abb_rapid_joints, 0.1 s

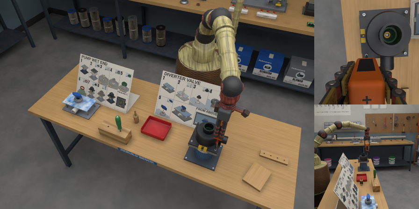R joints 0 39 13 53 0 75 114, 787 7 318, 0 0 -100, -92 40 0, 41. Torso joints 248. Base. Camera 1516 -243 1259, -69 -4 -72, -4 100 -2
MoveAbsJ [-0.3,38.7,12.6,53.1,0.3,75.2,114.0], vmax, fine, tool0;
g_MoveTo 41.3;
Set_torso [247.9];
Set_base [0.0,0.0,0.0];

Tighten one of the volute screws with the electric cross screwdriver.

MoveAbsJ [-0.4,38.7,13.1,53.6,-0.1,74.1,114.2], vmax, fine, tool0;
g_MoveTo 29.4;
